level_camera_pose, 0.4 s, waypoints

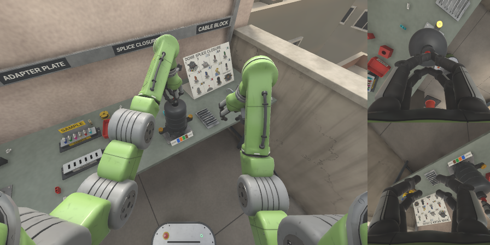R 194 478 413, 1 96 29, -100 1 -1, 30, tips 18 -23 146, 18 23 146, -18 23 146, -18 -23 146. L -51 513 545, 4 100 7, 87 0 -50, 0, tips 19 8 146, 18 -1 143, -18 -5 146, -18 4 146. Base. Head 0 52. Camera 1614, 0 79 61, 100 0 0
R548619353501596529400501499030t500500500i500500500m500500500r500500500 L487628386504600507587500450000t500500500i500500500m500500500r500500500 B500500500 E500500

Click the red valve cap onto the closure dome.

L487624386503600506587500450000t499473484i500528482m500534476r500466476
